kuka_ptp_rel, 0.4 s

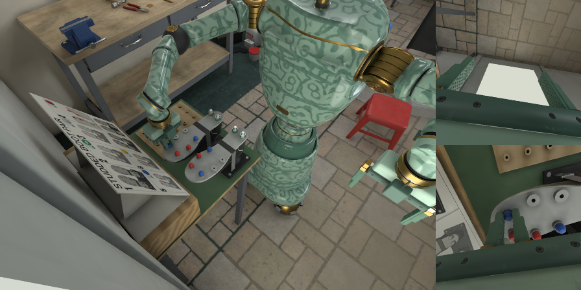R joints 94 23 -83 70 120 -112 -10, 602 -148 148, 0 0 -100, -100 -5 0, 15. L joints 151 77 -122 111 153 -129 80, 407 412 307, 0 0 -100, 0 100 0, 110. Torso joints 269. Base. Camera 804 332 830, -38 -43 -82, -73 69 -2

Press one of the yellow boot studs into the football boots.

R: PTP_REL {A1 0.13, A2 0.06, A3 -0.05, A4 0.14, A5 0.25, A6 -0.17, A7 0.17}
R: GRIP(29.1)
